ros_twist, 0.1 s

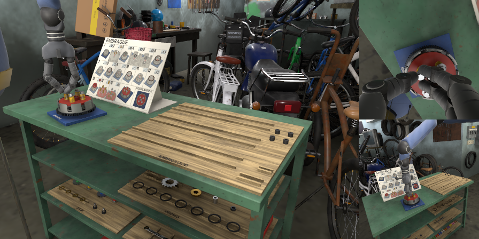R 734 186 114, 1 0 -100, 61 -79 0, 0, tips 0 -13 176, 15 8 178, -15 10 177. Base. Camera -170 -511 403, 90 24 -37, 25 -97 0

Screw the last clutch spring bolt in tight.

twist: {linear: {x: 0.013, y: -0.002, z: -0.005}, angular: {x: -0.04, y: -0.01, z: -1.92}}
gripper: {position: 0.000}
thumb: {thumb_x: 0.000, thumb_y: 0.009, thumb_z: 0.000}
index: {index_x: 0.000, index_y: 0.000, index_z: 0.000}
middle: {middle_x: 0.000, middle_y: -0.022, middle_z: -0.003}
cmd_vel: {linear: {x: 0.000, y: 0.000}, angular: {z: 0.00}}
